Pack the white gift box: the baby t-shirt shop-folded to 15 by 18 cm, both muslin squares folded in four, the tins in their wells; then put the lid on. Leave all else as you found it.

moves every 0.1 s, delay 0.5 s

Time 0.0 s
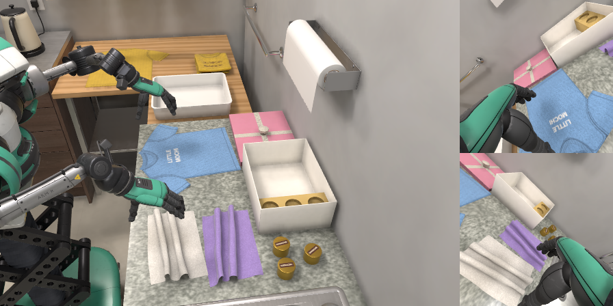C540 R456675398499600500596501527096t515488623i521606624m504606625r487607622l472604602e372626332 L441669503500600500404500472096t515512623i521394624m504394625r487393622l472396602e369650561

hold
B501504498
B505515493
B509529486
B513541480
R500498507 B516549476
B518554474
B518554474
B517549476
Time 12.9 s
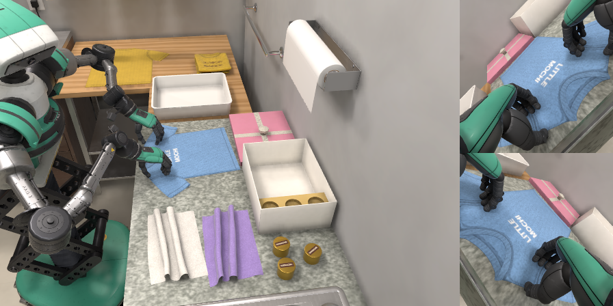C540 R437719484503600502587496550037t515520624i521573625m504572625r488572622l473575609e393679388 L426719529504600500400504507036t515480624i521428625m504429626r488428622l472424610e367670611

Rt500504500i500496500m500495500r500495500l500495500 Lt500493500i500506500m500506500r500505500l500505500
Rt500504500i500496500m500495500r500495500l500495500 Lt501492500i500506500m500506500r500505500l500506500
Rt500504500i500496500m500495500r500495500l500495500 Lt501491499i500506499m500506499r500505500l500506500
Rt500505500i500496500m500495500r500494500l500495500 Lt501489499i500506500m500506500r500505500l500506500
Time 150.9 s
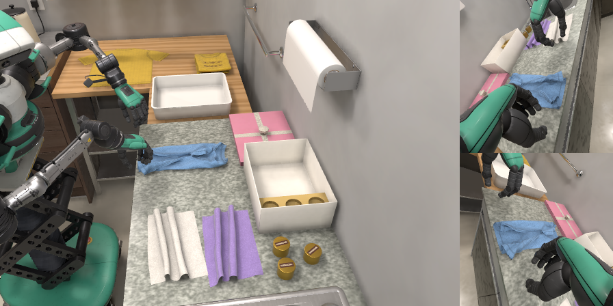C540 R426694468500600501565500576028t515525624i521569625m504569625r487569621l472571609e373652373 L413693527500600500420500560028t515475625i521431625m504432625r487431621l472429609e346648612

R493508515514506492500r500507500 L500508491489492489500i500493500m500493500
R494510515513506492500l500502499 L501509492489492489500
R496511514511506493500 L502511492490493490500
R496512512510505494500 L502512493492494491500
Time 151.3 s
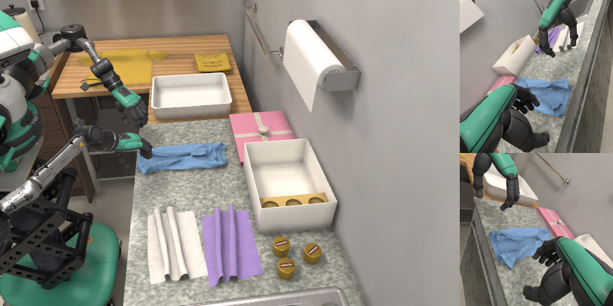C540 R425694473509599513569484571057t515511624i521583625m504583625r487583622l472586609e370653372 L414694524512599490416515553055t515488625i521418625m504417626r487418621l472415610e342650613

R497514510509504494500 L502513494493495492500
R497515509508504495500 L502514495494495494500
R497516507506503496500 L502516496495496495500
R498517505504502497500 L502517497496497496500
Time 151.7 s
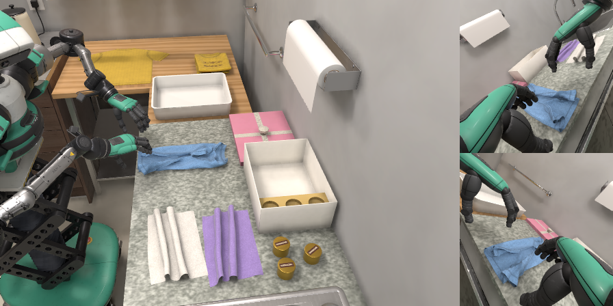C540 R423698480523593530572463558076t515501624i521592625m504592625r487593622l473591608e367657370 L415698520530593477415537538075t515498625i521408625m504408626r487407621l473406607e338655614

R499517504503502498500 L503517498498498497500
R500517502 L503517499499499498500
R501519501 L503519500e503507497
R502520501 L502520500e503506498
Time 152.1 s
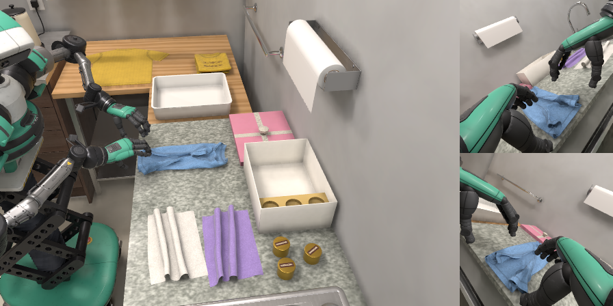C540 R422704485532586540572451548076t515501624i521592625m504592625r487593622l473591609e367663371 L416704517541586470417549527075t515498625i521408625m504408626r487407621l473406607e337662614

R502516500 L501516500
R501511500e502503502 L501511500
R501505500e502500501 L500505501
Re501500500
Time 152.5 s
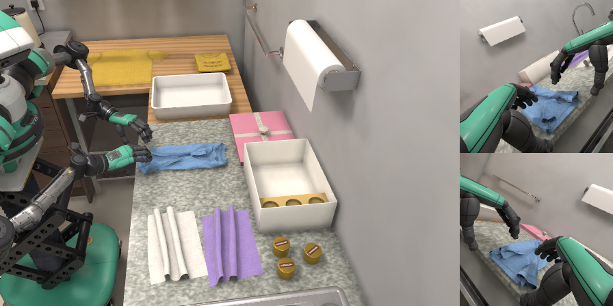C540 R421711486535584542572447545076t515501624i521592625m504592625r487593622l473591609e367669373 L417711516545584469419553524075t515498625i521408625m504408626r487407621l473406607e338668612

R500500500 L500500500
hold
hold
hold
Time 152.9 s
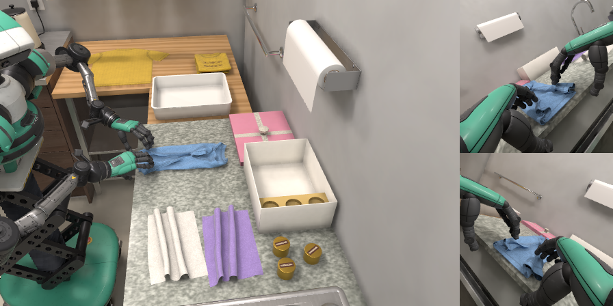C540 R422718486535584542572447545076t515501624i521592625m504592625r487593622l473591609e367672374 L418718516545584469419553524075t515498625i521408625m504408626r487407621l473406607e339671611

R500502500 L500502500
R500505500 L500505500
R500507500 L500507500
R501506500 L501507500
R500504500
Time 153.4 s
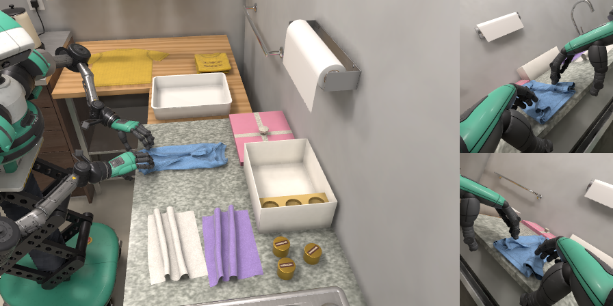C540 R422718486535584542572447545076t515501624i521592625m504592625r487593622l473591609e368672374 L418718516545584469419553524075t515498625i521408625m504408626r487407621l473406607e339671611

hold
hold
hold
R500503500 L499503500
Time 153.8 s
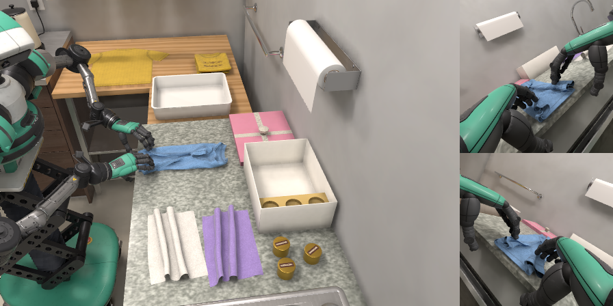C540 R422720487535584542572447545076t515501624i521592625m504592625r487593622l473591609e368673374 L418720516545584469419553524075t515498625i521408625m504408626r487407621l473406607e339672611

R500506500 L500506500
L500505500
hold
R500500500
hold
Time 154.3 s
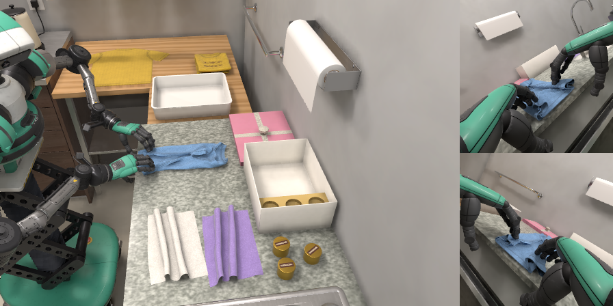C540 R422721487535584542572447545076t515501624i521592625m504592625r487593622l473591609e368674375 L418721516545584469419553524075t515498625i521408625m504408626r487407621l473406607e339672611

hold
R500501500 L500501500
R500502500 L500502500
R500502500
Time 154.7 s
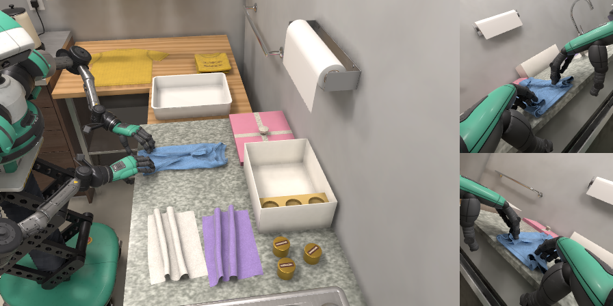C540 R422723487535584542572447545076t515501624i521592625m504592625r487593622l473591609e368674375 L418723516545584469419553524075t515498625i521408625m504408626r487407621l473406607e339673610

hold
L500500500
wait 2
R500501500
R500502500 L500501500
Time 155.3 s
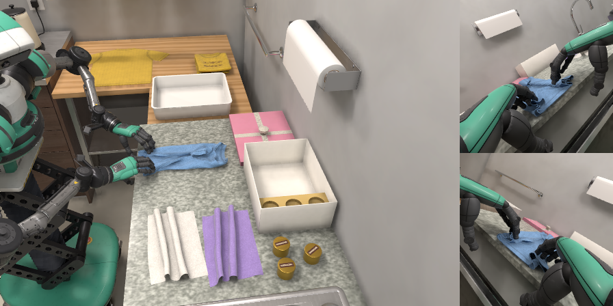C540 R422723487535584542572447545076t515501624i521592625m504592625r487593622l473591609e368675375 L418723516545584469419553524075t515498625i521408625m504408626r487407621l473406607e339673610

R500502500
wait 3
R500501500
R500502500 L500501500
R500502500
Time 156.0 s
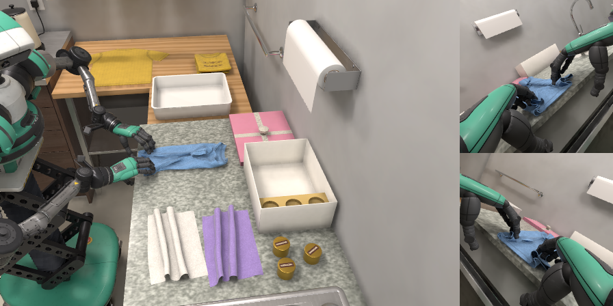C540 R422724487535584542572447545076t515501624i521592625m504592625r487593622l473591609e368675375 L418724516545584469419553524075t515498625i521408625m504408626r487407621l473406607e339674610

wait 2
R498500500 L498500500
R496500499500500500500 L495500500
R493501499 L493500499r500501501
R491500499 L491500498r500501500
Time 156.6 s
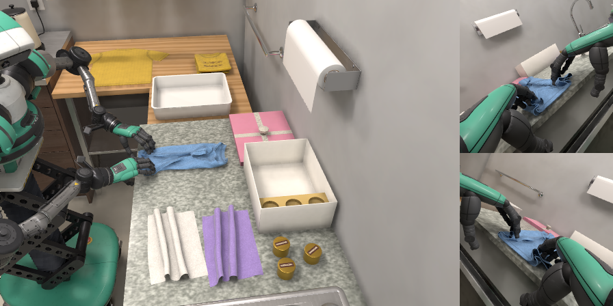C540 R422725487535584542572447545076t515501624i521592625m504593625r487593622l473591609e367676375 L418724516545584469419553524075t515498625i521408625m504408626r487407621l473406607e339674610

R490500499 L490500498m500500499
R490500499 L490500499
R489500498m501498500 L490500499
R490501498 L490500499
